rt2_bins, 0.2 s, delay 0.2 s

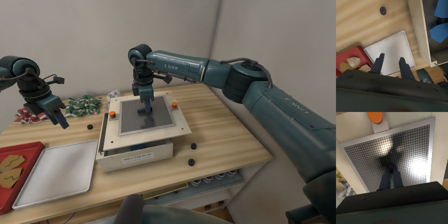R 547 -32 187, 0 -1 -100, -100 -1 0, 9. L 545 297 178, 0 1 -100, -58 -81 0, 42. Base. Camera 112 -18 533, 74 -17 -65, -22 -98 0

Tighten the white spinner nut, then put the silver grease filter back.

0 129 140 119 128 128 128 255 128 128 128 128 128 128 158 128 128 128
